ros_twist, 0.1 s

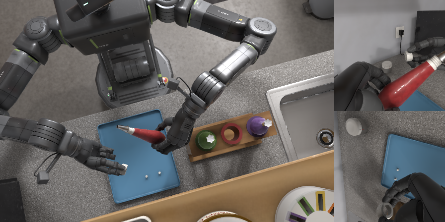R 561 -55 1138, 50 86 -10, 17 -21 -96, 22, tips 15 27 124, 24 64 125, 6 64 126, -10 43 56, -22 42 51. L 499 70 1111, -3 -65 -76, -92 32 -24, 30, tips 14 -26 124, 21 -73 125, 4 -70 125, -12 -60 124, -27 -60 109. Base. Camera 563 91 1913, -17 4 -99, 26 97 -1

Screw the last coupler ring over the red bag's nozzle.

right_twist: {linear: {x: -0.096, y: -0.026, z: 0.087}, angular: {x: -0.64, y: -1.62, z: 0.78}}
right_gripper: {position: 0.007}
right_thumb: {thumb_x: 0.000, thumb_y: 0.000, thumb_z: 0.000}
right_index: {index_x: 0.000, index_y: 0.000, index_z: 0.000}
right_middle: {middle_x: 0.000, middle_y: 0.000, middle_z: 0.000}
right_ring: {ring_x: 0.000, ring_y: 0.000, ring_z: 0.000}
right_little: {little_x: 0.000, little_y: 0.000, little_z: 0.000}
left_twist: {linear: {x: 0.000, y: 0.000, z: 0.000}, angular: {x: 0.00, y: 0.00, z: 0.00}}
left_gripper: {position: 0.015}
left_thumb: {thumb_x: 0.000, thumb_y: 0.000, thumb_z: 0.000}
left_index: {index_x: 0.000, index_y: 0.000, index_z: 0.000}
left_middle: {middle_x: 0.000, middle_y: 0.000, middle_z: 0.000}
left_ring: {ring_x: 0.000, ring_y: 0.000, ring_z: 0.000}
left_little: {little_x: 0.000, little_y: 0.000, little_z: 0.000}
cmd_vel: {linear: {x: 0.000, y: 0.000}, angular: {z: 0.00}}
